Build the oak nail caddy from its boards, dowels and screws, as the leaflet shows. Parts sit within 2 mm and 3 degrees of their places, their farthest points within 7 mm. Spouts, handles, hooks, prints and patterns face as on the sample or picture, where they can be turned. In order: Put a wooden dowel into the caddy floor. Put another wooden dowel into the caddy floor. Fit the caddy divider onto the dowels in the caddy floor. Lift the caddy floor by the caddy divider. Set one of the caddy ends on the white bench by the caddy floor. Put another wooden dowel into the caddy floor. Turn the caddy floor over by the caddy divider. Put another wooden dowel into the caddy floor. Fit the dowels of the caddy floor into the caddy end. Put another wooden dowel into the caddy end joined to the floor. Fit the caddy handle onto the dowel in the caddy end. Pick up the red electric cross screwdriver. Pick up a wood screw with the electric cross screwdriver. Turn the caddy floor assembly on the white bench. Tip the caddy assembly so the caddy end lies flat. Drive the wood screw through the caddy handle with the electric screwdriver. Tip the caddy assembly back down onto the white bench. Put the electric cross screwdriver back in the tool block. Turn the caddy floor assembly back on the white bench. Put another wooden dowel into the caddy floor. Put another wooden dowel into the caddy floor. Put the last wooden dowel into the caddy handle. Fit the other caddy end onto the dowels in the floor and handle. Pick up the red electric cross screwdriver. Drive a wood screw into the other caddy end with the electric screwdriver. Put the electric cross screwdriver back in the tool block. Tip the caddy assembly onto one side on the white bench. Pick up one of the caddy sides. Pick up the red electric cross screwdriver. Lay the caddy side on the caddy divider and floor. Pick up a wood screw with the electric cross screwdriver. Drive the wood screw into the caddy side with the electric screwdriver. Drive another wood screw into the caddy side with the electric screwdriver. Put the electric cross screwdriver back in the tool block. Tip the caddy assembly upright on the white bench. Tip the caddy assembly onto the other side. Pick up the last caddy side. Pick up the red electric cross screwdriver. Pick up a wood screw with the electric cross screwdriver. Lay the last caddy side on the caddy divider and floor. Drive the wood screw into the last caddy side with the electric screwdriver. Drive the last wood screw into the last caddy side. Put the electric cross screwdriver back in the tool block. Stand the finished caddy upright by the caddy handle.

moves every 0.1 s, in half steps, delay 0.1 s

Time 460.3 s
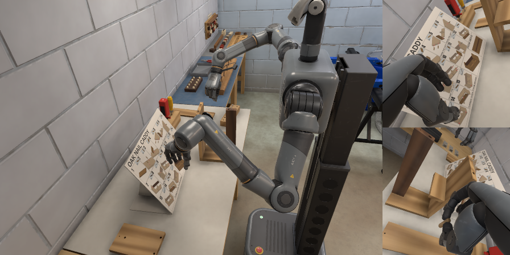C535 R516661544499600499457499410000t516535607i525554608m506545564r486543556e599604605 L478665430499600500556501417041t517482623i526425625m506425625r485425621e559667385

R454442425500470500500
R454444425500468500500e402504472
R456444428498470501500t502504499i499496498
R457448433499472503500
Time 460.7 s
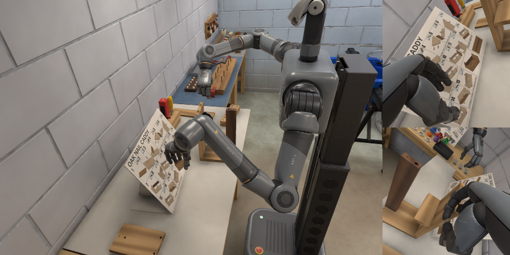C535 R506648528500600499479499402000t516535607i525554608m506545564r486543556e577606599 L477665430499600500556501417041t517482623i526425625m506425625r485425621e558668385

R465466444501476502500
R476488458500482500500
R486510476498490501500
R494524492
